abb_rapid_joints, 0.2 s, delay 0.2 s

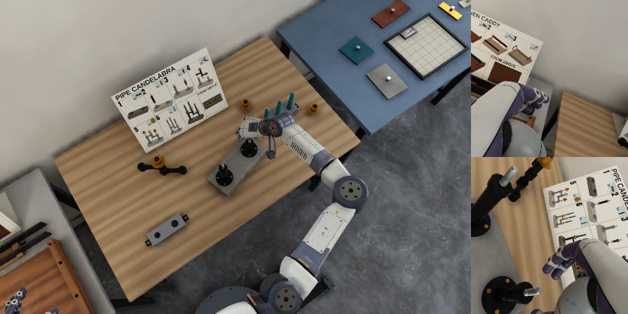R joints 105 77 -116 81 117 -47 -58, 569 -503 174, 15 -16 -98, 70 71 -1, 48, tips 15 15 125, 24 78 126, 6 78 126, -10 40 66, -22 39 59. L joints 0 49 38 130 76 -76 67, 459 342 349, 39 -76 -52, -89 -45 0, 96, tips 15 12 123, 21 -106 124, 4 -106 125, -13 -107 122, -28 -104 102. Torso joints 728. Base. Camera 138 -144 1435, 30 -20 -93, -59 -81 -2
T_ROB_R: MoveAbsJ [105.0,77.1,-115.6,81.1,117.4,-46.9,-57.6], vmax, fine, tool0;
T_ROB_R: g_MoveTo 47.9;
T_ROB_R: Set_thumb [15.1,15.2,124.6];
T_ROB_R: Set_index [23.6,78.0,125.6];
T_ROB_R: Set_middle [6.1,78.2,125.7];
T_ROB_R: Set_ring [-10.2,40.3,65.9];
T_ROB_R: Set_little [-21.5,38.5,59.0];
T_ROB_L: MoveAbsJ [-0.5,49.0,38.4,130.4,76.1,-76.0,66.5], vmax, fine, tool0;
T_ROB_L: g_MoveTo 96.0;
T_ROB_L: Set_thumb [15.0,12.0,123.1];
T_ROB_L: Set_index [21.1,-105.7,124.2];
T_ROB_L: Set_middle [4.0,-106.2,125.3];
T_ROB_L: Set_ring [-12.6,-106.9,121.5];
T_ROB_L: Set_little [-28.1,-104.4,102.2];
Set_torso [727.6];
Set_base [0.0,0.0,0.0];

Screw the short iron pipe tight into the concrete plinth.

T_ROB_R: MoveAbsJ [94.6,70.4,-113.3,66.9,134.3,-53.2,-66.9], vmax, fine, tool0;
T_ROB_R: g_MoveTo 27.7;
T_ROB_R: Set_thumb [15.1,25.8,124.1];
T_ROB_R: Set_index [23.6,69.9,125.1];
T_ROB_R: Set_middle [6.1,69.5,125.2];
T_ROB_R: Set_ring [-10.2,40.3,65.8];
T_ROB_R: Set_little [-20.9,38.6,58.2];
T_ROB_L: MoveAbsJ [-0.5,48.9,38.6,130.5,76.2,-76.0,66.5], vmax, fine, tool0;
